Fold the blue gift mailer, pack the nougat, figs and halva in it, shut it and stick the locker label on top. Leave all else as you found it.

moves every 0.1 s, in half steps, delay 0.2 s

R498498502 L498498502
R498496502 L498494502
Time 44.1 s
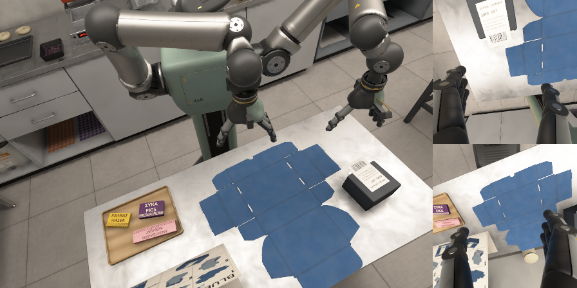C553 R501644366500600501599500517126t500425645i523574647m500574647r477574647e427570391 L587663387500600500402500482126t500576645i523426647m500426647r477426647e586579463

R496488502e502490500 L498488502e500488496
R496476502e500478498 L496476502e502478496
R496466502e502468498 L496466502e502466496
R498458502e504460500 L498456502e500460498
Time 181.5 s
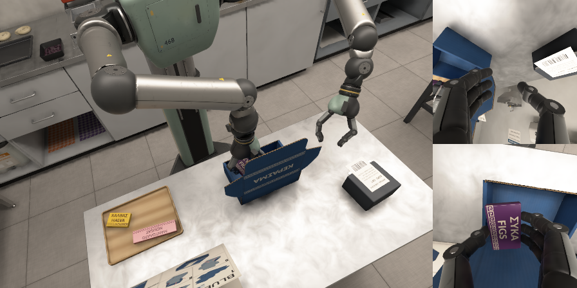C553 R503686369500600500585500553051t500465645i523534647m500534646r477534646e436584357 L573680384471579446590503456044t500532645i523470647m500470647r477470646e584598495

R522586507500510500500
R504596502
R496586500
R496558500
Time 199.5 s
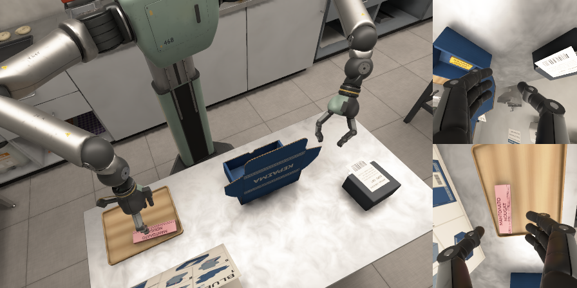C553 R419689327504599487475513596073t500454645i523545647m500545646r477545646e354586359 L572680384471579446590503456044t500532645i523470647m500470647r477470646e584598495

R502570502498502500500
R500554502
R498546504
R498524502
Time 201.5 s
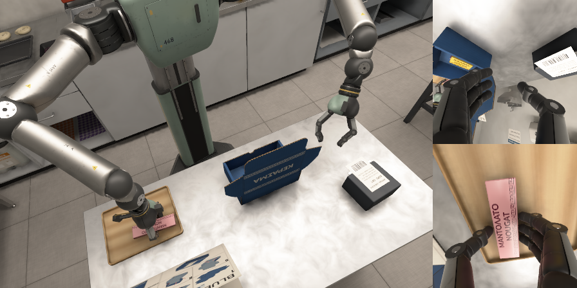C553 R420712328500600500476500597045t500469645i523532647m500532646r477532646e365597353 L572680384471579446590503456044t500532645i523470647m500470647r477470646e584598495

Rt500523492i500488498m500488498r500487498
Ri500487497m500487497r500486497
Rm500487497
R498496502t500520492
R500486502
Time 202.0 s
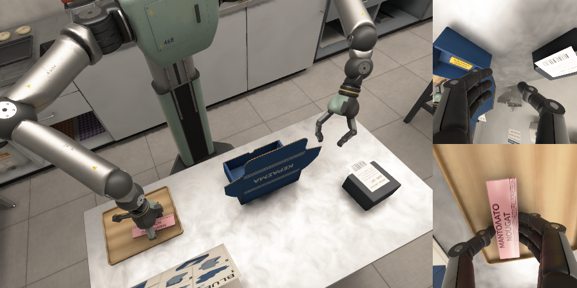C553 R420712328500600500476500597036t500476644i523529646m500530646r477530646e365597353 L572680384471579446590503456044t500532645i523470647m500470647r477470646e584598495

R500468500
R500436502
R498416504
R500440502
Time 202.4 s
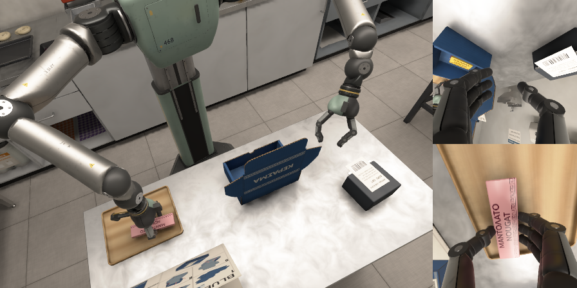C553 R420707327500600500476500597036t500476644i523529646m500530646r477530646e364596354 L572680384471579446590503456044t500532645i523470647m500470647r477470646e584598495

R498478502
hold
hold
hold
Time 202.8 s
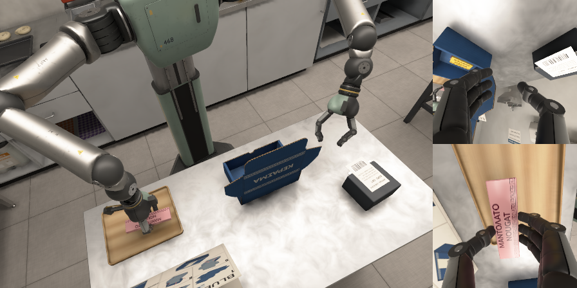C553 R420697328500600500476500597036t500476644i523529646m500530646r477530646e360591355 L572680384471579446590503456044t500532645i523470647m500470647r477470646e584598495

hold
R508456508e500480500
R522422517e502464500
R551432535500498500500e528470489
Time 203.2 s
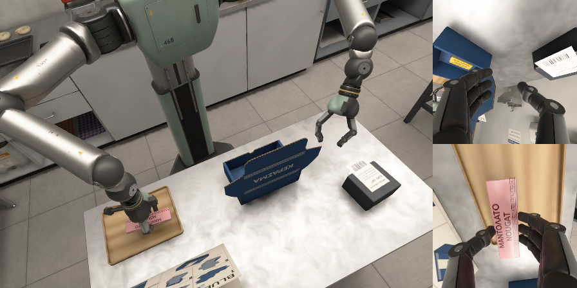C553 R420697328500600500476500597036t500476644i523529646m500530646r477530646e360591355 L572680384471579446590503456044t500532645i523470647m500470647r477470646e584598495

R575468550500496500500e551486479
R589490556500496500500e571490472
R592496558500496500500
R590498558500494500500
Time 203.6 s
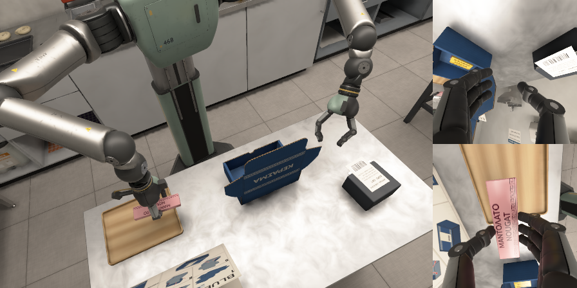C553 R432685336500600499474501597036t500476644i523529646m500530646r477530646e365586354 L572680384471579446590503456044t500532645i523470647m500470647r477470646e584598495

R586500558
R587496554500496498500
R589498552500494498500
R593498548e602484495
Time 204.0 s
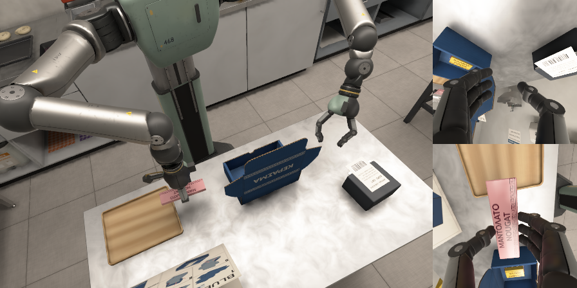C553 R452685348499600500471500596036t500476644i523529646m500530646r477530646e382585349 L572680384471579446590503456044t500532645i523470647m500470647r477470646e584598495

R595498546500496500500e612476503
R595496540500496500500e606486509
R597498537500494498500e600500513
R597498535e599508519
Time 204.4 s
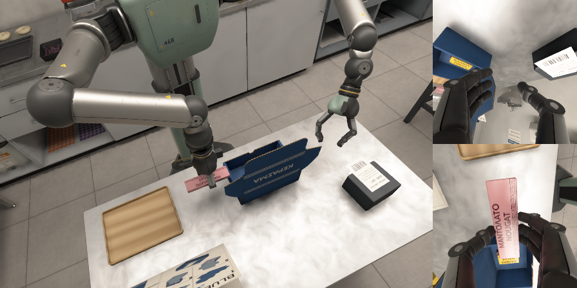C553 R472685359499600499468500595036t500476644i523529646m500530646r477530646e404583348 L573680384471579446590503456044t500532645i523470647m500470647r477470646e584598495

R599498533500496498500e601506527
R599498531500496500500
R599500529500494500500
R597508529
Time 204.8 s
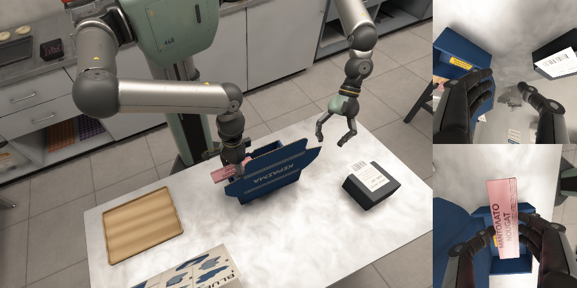C553 R494685366500600500465500594036t500476644i523529646m500530646r477530646e425583352 L573681384471579446590503456044t500532645i523470647m500470647r477470646e584598495

R585524526500496498500
R552558517
R520582507
R500574502
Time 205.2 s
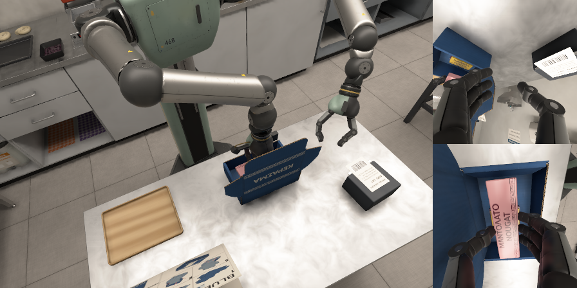C553 R514690373500600500462500592036t500476644i523529646m500530646r477530646e445587362 L573680384471579446590503456044t500532645i523470647m500470647r477470646e584598495

R496550500
R496522500
Rt500516495i500491498m500490498r500490498
Rt500505499i500497500m500497500r500497500
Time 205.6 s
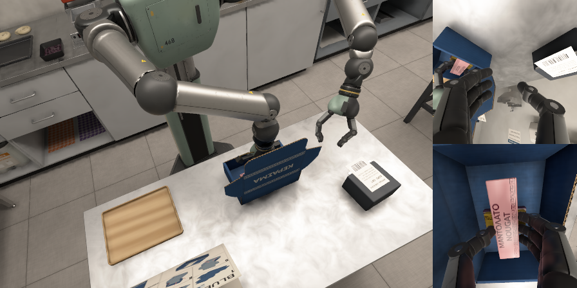C553 R516704373500600500462500592036t500476644i523529646m500530646r477530646e450597365 L572680384471579446590503456044t500532645i523470647m500470647r477470646e584598495

Rt500499500i500501500m500501500r500501500
hold
Ri500501500m500501500r500501500
Rt500500499i500501500m500501500r500501500
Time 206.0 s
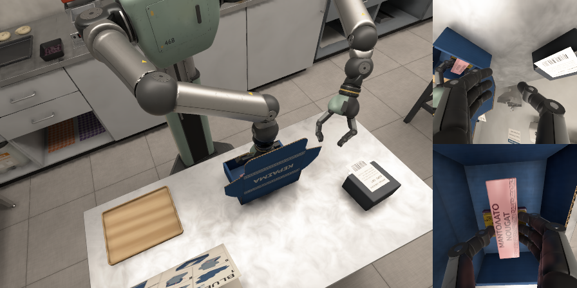C553 R516704373500600500462500592039t500474644i523530647m500531646r477531646e450598365 L573680384471579446590503456044t500532645i523470647m500470647r477470646e584598495

Rt500498500i500503500m500503500r500503500
Rt500497500
hold
Rt500496500i500500499m500501500r500501500
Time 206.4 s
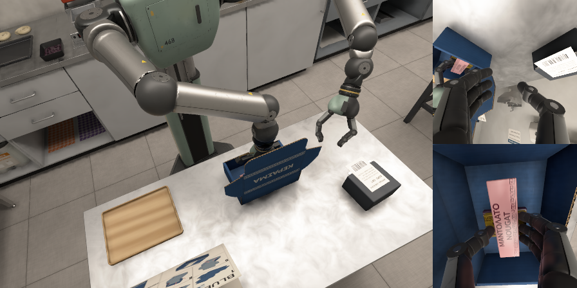C553 R516704373500600500462500592042t500473644i523532647m500533646r477533646e450598365 L573680384471579446590503456044t500532645i523470647m500470647r477470646e584598495

Rt500495500i500499500m500499500r500499500
hold
Rr500498500
Rt500498501
hold
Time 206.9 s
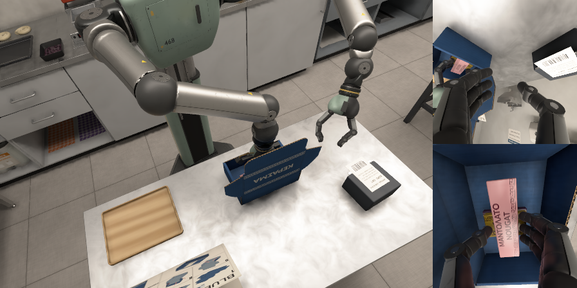C553 R516704373500600500462500592048t500468644i523533646m500533646r477534646e450598365 L573680384471579446590503456044t500532645i523470647m500470647r477470646e584598495

hold
hold
hold
R496500500
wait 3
R496454504t500498500i500502500m500501500r500501500
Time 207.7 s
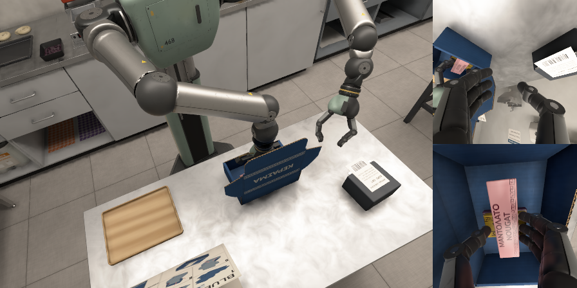C553 R515704373500600500462500592049t500466645i523532647m500533646r477533646e450598365 L573680384471579446590503456044t500532645i523470647m500470647r477470646e584598495

R490412504500502498500
R468410497500510490500e447442467
R444438487502518482500t500499500e409462448
R429460480503524478500
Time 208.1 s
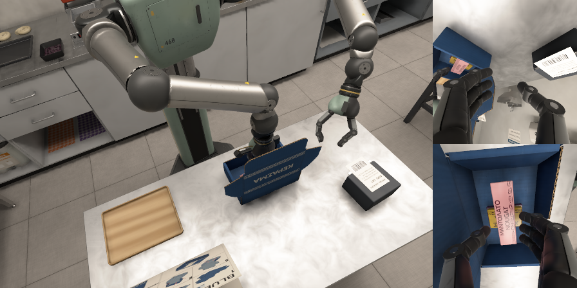C553 R514693373502600500463501593051t500465645i523533647m500534646r477533646e447592363 L573680384471579446590503456044t500532645i523470647m500470647r477470646e584598495

R423478474503526476500t500501500
R425486472501526474500i500499500m500499500
R429486472501528474500r500499500
R429484466503528474500t500503499i500498500m500498500
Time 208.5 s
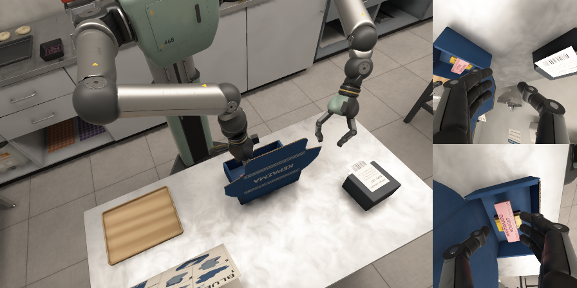C553 R500685368518598499481504598051t500465645i523534646m500534646r477534646e423587351 L572680384471579446590503456044t500532645i523470647m500470647r477470646e584598495

R431486462503526474500t500501500i500499500m500499500
R433488454501526474500t500502500i500499500
R435488448501528474500t500505500i500497500m500498500r500497500
R438486444501528474500t500500501i500499500m500500501r500501500e379514525
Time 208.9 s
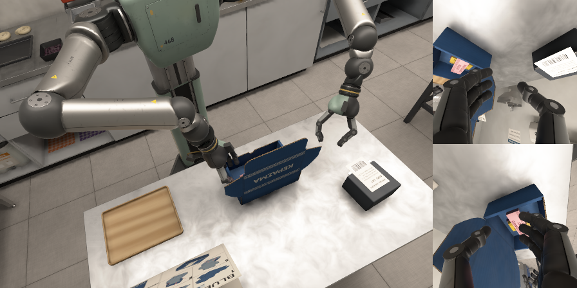C553 R486682359537593495502504600048t500466645i523533647m500533646r477533646e394591347 L573680384471579446590503456044t500532645i523470647m500470647r477470646e584598495

R436486442501528474500t500503500i500498500m500498500r500498500e383510535
R440486442501526474500t500499500
R444488443501526476500
R465492467502516484500
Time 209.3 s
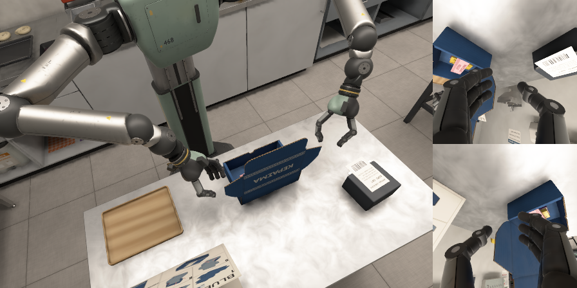C553 R473679346552584487524501597046t500468645i523531647m500532647r477532646e367594352 L572680384471579446590503456044t500532645i523470647m500470647r477470646e584598495

R486498488
hold
hold
hold
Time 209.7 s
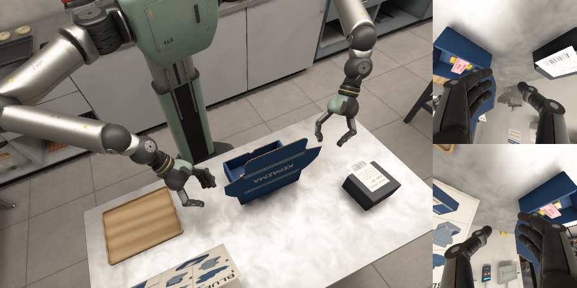C553 R467678339558579482533497594045t500468645i523531647m500531646r477531646e353596359 L572680384471579446590503456044t500532645i523470647m500470647r477470646e584598495

hold
R498498504
R500498504
hold
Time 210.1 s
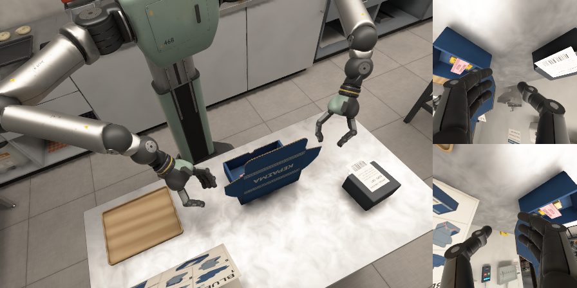C553 R467678340558579482533497594045t500468645i523531647m500531646r477531646e353596359 L572680384471579446590503456044t500532645i523470647m500470647r477470646e584598495

hold
hold
R542502507500502500500 L465504477500498500500
R586504512502504500500 L429510452502494502500
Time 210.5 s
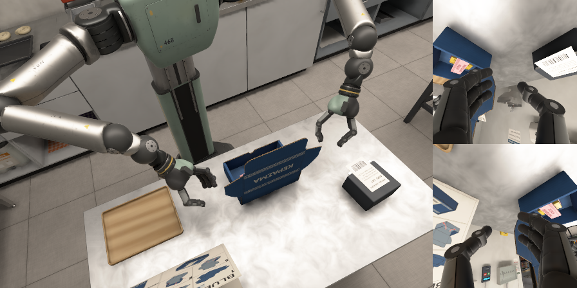C553 R468678340558579482533497594045t500468645i523531647m500531646r477531646e354596359 L572680384471579446590503456044t500532645i523470647m500470647r477470646e584598495

R607502521506510500500 L411512444504490504500
R595500528508516500500t500502500i500498500m500499500r500499500e601500461 L415506456504484506500t500499500i500502500m500502500r500501500
R563494530512524498500i500499500r500500501e577494476 L431500478504476508500t500498500i500501500m500501500
R529492525514530500500t500506499i500497500m500497500r500498500e554498487 L454496499502470510500t500494499i500503500m500503500r500503500
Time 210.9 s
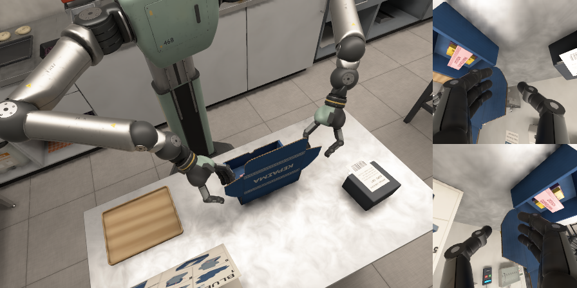C553 R485679343557580482538494592045t500468645i523530647m500531646r477531646e369598352 L558682374472580446592506461044t500532645i523470647m500470647r477470646e583600487

R507492520516532500500t500502500r500498500e534500493 L474496509500466510500t500498500
R498494514516532500500t500499500i500495500m500495500r500499500 L484500512500466510500t500498500i500501500m500501500r500501500
R498496510516534502500t500499500m500495500 L488502510502466510500t500492498i500504499m500504499r500504499
R500498510518534502500t500506499m500498500r500496500 L488502508502466510500t500483495i500508498m500508498r500509498
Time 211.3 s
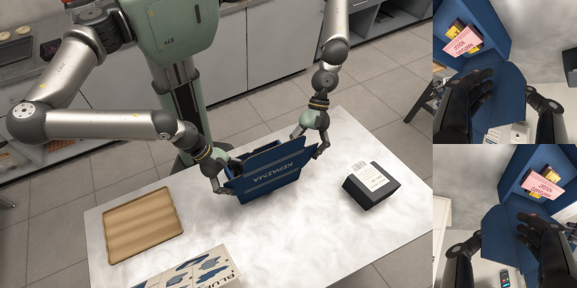C553 R491678348553582479557484581040t500470645i523528647m500528646r477530647e381597349 L550682373480579442598513483039t500529644i523472647m500473647r477472646e583603485

R502498512516536502500t500516495i500495498m500495498r500492498 L486504508498466510500t500478492i500511497m500511497r500512497
R504498516514536502500t500524492i500491497m500491497r500487497 L484504508496466510500r500510498
R506498518512534502500t500522492i500491497r500487497 L480504507496468510500t500483494i500510498m500510498r500511498e498508496
R506498518512532502500t500519493i500491498m500491498r500488497 L478502505496472508500t500487496i500508499m500508499r500509499
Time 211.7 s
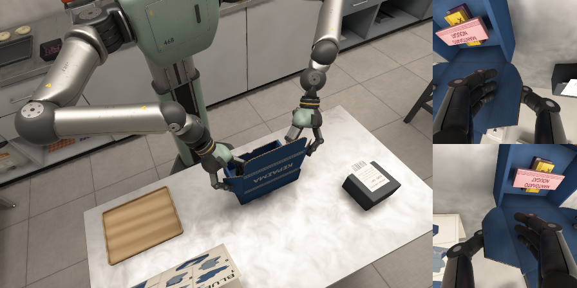C553 R491678350546586477575476561031t500474644i523523646m500523646r477529646e387596348 L548683375489578438598520509019t500517641i523480644m500480644r477478645e583605487

R508498518508528502500t500515495i500493499m500493499r500490498 L478504501496476504500i500507499m500507499r500509498
R512500518506522504500i500493499m500493499r500492499 L478506499494480500500t500491498i500506499m500506499r500509498
R514500518504516506500t500510497i500494499m500494499r500493499 L480506499494484498500i500505500m500505500r500510498
R514500518502514506500t500509497i500495499m500495499r500494499 L484508498494490496500t500494499i500504500m500506499
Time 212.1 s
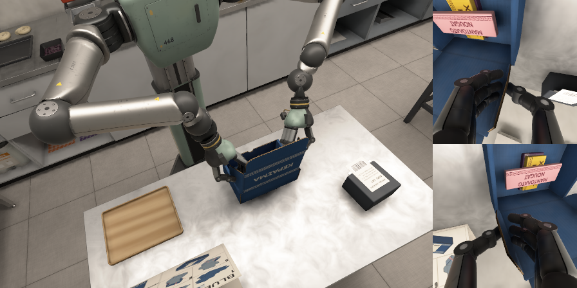C553 R493678353539588474587474541005t500491639i523513643m500513643r477516643e396596347 L545684375499575434593525528000t500507638i523489643m500489643r477485644e583607487

R512500514500510506500t500509498i500496500m500496500r500494500 L486510496494494496500t500494499i500505499m500508498r500508498
R510500512500506506500t500509497i500495499m500495499r500495499 L490512496494496496500t500493498i500507498m500508497
R508500510500504506500t500510496i500493498m500494499 L492514494492500496500i500508497m500508497
R508500510500502506500t500511495i500491497r500496499 L494514494494502494500i500509497m500509497
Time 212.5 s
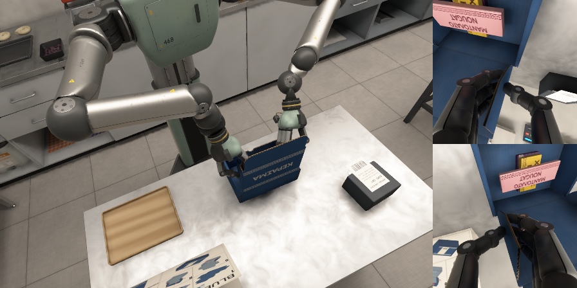C553 R495679356532590472592477532000t500494639i523511644m500510643r477510643e405596348 L542685375506572431591525533000t500505638i523490644m500490644r477490644e582610486

R508500506t500512495i500490497 L496514498t500493498r500504499
Ri500489496 L496512498500502498500i500510496
R504498504500498500500t500513494
R504498504 L496512500
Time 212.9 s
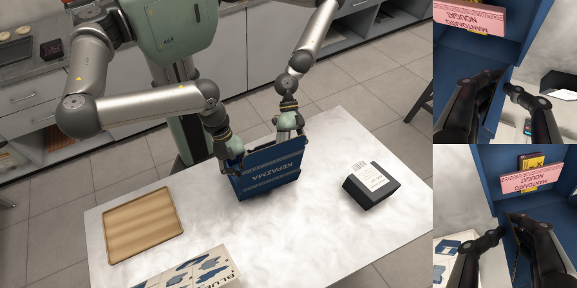C553 R496679357529591471593480530000t500493641i523511646m500509644r477506643e411595348 L541685374508569428591524533000t500505639i523489645m500491644r477491644e581612486

hold
Rr500499500
hold
hold
R502502510494498496500i500488495e506496500 L494516502492504494500
